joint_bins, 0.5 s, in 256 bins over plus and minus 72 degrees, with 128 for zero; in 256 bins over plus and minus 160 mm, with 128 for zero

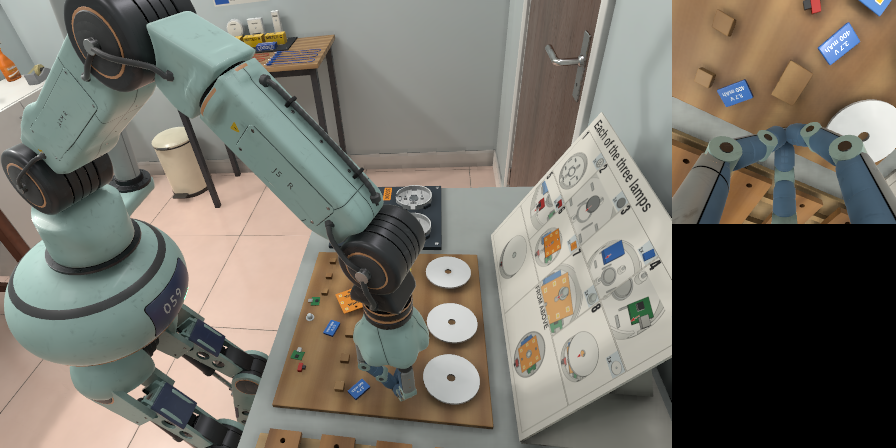R joints 18 42 86 4 45 -20, 521 -178 49, 0 0 -100, 100 0 0, 2, tips 0 -6 147, 9 5 147, -10 6 147. Torso joints 264. Base. Camera 582 -529 617, -23 76 -61, 97 18 -14

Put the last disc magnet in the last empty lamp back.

109 119 137 124 128 133 0 128 128 128 128 128 128 128 128 128 128 128 128 128
